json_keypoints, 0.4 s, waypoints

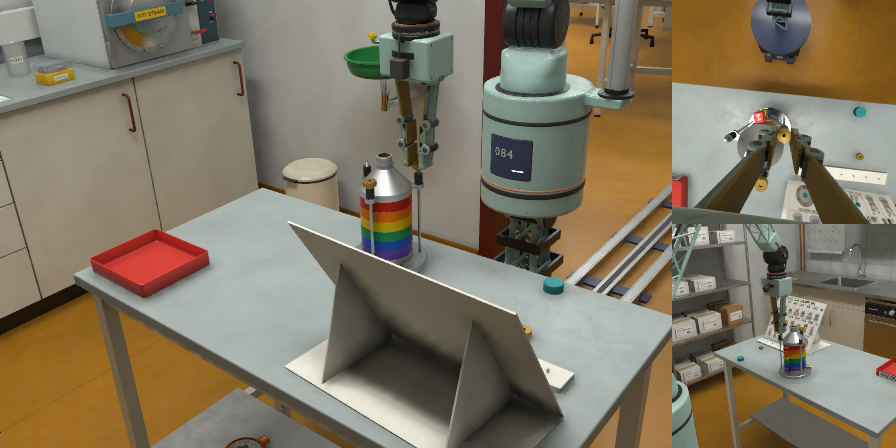R 691 94 242, 0 0 -100, 4 100 0, 24. Base. Camera 1793 890 756, -66 -62 -44, -66 75 -6
{"arm": {"points": [691.5, 93.6, 361.5, 690.1, 71.6, 241.5, 691.8, 115.5, 241.5]}, "base": [0.0, 0.0, 0.000]}

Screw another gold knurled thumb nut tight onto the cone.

{"arm": {"points": [691.2, 93.7, 356.1, 690.2, 75.8, 236.1, 691.6, 111.6, 236.1]}, "base": [0.1, 0.0, 0.000]}
